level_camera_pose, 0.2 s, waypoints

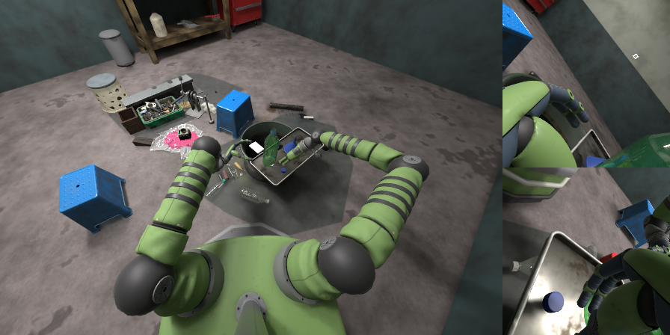R 232 835 619, -8 94 35, -90 8 -44, 55, tips 15 6 146, 23 75 144, 6 76 144. L -9 789 660, 100 3 3, 3 3 -100, 115, tips 15 24 142, 23 -106 144, 6 -106 143. Camera 1189, 0 83 56, 100 0 0
R558709405492594535410508456055t500500500i500500500m500500500 L498697415600503503503503400115t500500500i500500500m500500500

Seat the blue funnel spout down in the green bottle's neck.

R561705409489584553407510465055 L493696415600503503503503400115
